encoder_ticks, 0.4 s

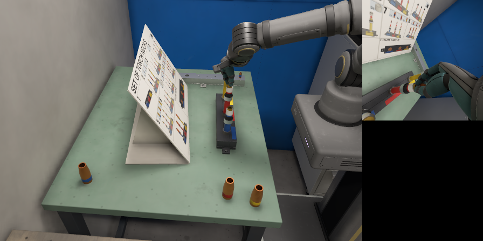R joints 97 -36 98 110 -3 64 73, 422 3 169, -17 -7 -98, 31 -95 1, 4, tips 13 31 104, 20 43 103, 5 52 106. Torso joints 570. Base. Camera 506 747 627, 7 -76 -64, -100 -9 0
3146,1635,3163,3295,2013,2775,2882,4,13,31,104,20,43,103,5,52,106,570,0,0,2048

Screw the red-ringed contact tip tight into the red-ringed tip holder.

3154,1627,3252,3290,1861,2745,2620,24,13,22,104,21,57,105,5,58,105,569,0,0,2048
